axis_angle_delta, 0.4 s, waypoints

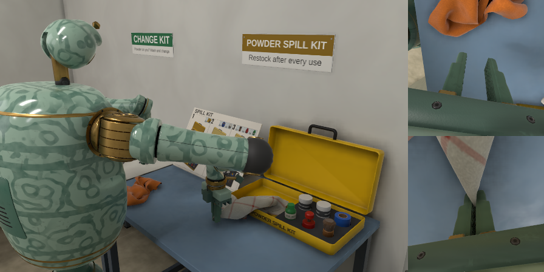R 397 -252 25, 0 0 -100, -31 -95 0, 3. L 388 75 160, -3 -8 -100, 98 -22 -1, 26. Base. Camera -407 -864 653, 73 60 -31, 63 -78 -2

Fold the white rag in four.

right position: -6.3 -3.2 -0.2; rotation: 0.00 0.02 1.00 12.5; gripper: 0.5
left position: -0.6 -11.1 -2.8; rotation: -0.76 0.13 -0.64 7.5
base: 0.0 0.0 0.0
